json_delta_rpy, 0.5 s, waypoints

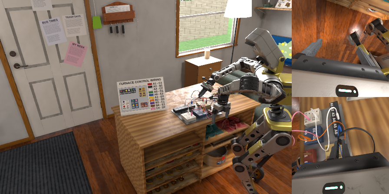R 491 -272 106, 54 46 -70, 64 -77 0, 11. L 331 190 170, 0 0 -100, -72 -70 0, 110. Base. Camera 426 1515 990, 28 -85 -45, -96 -28 -5

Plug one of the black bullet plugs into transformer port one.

{"right": {"position": {"x": -1.4, "y": -0.6, "z": -30.0}, "rotation": {"roll": -0.2, "pitch": 0.2, "yaw": -0.1}, "grip": 0.00}, "left": {"position": {"x": 0.9, "y": -0.5, "z": 0.1}}}
